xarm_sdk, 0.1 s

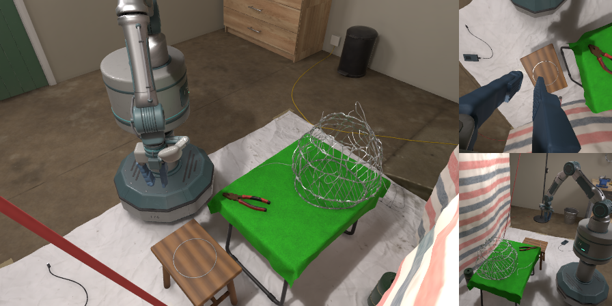R 173 -524 643, 0 0 -100, 100 6 0, 24. Camera 431 -1205 1394, -5 74 -67, 100 6 0
arm.set_servo_cartesian([173.3, -524.3, 643.2, -179.8, -0.3, 93.2])
arm.set_gripper_position(229)

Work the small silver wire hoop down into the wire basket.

arm.set_servo_cartesian([181.7, -525.3, 597.7, -179.9, 0.3, 83.2])
